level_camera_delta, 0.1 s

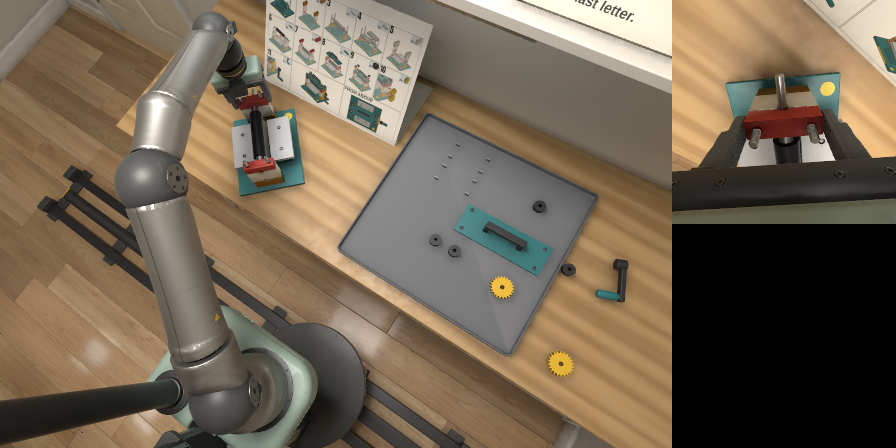R -325 845 585, 1 100 0, 99 0 15, 73. Base. Camera 958, -13 95 29, 99 14 0

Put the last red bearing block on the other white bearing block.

R501500500501500500508 B500500500
